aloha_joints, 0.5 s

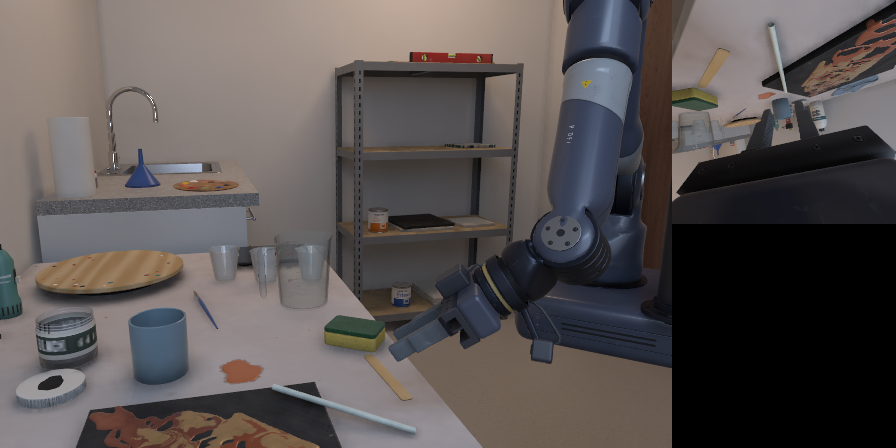R joints -90 48 98 -79 52 -46, 231 464 118, 78 22 -59, -30 95 -4, 32. Torso joints 471. Camera -12 1022 390, 51 -84 -20, -86 -52 -1
[-1.577, 0.833, 1.711, -1.379, 0.916, -0.799, 0.29, 0.471]

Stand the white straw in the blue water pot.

[-1.537, 0.992, 1.617, -1.426, 0.922, -0.659, 0.29, 0.471]
